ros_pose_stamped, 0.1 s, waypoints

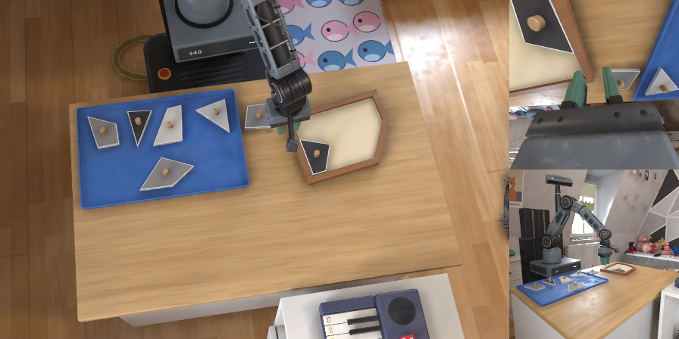R 473 126 74, 0 0 -100, 4 -100 0, 29. Camera 1092 -88 1420, -36 8 -93, 20 98 1
pose: {position: {x: 0.4727, y: 0.1258, z: 0.0737}, orientation: {x: -1.000, y: -0.020, z: -0.001, w: 0.002}}
gripper: {position: 0.0287}

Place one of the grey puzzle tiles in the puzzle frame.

pose: {position: {x: 0.4149, y: 0.0772, z: 0.0626}, orientation: {x: -0.990, y: -0.143, z: 0.003, w: -0.002}}
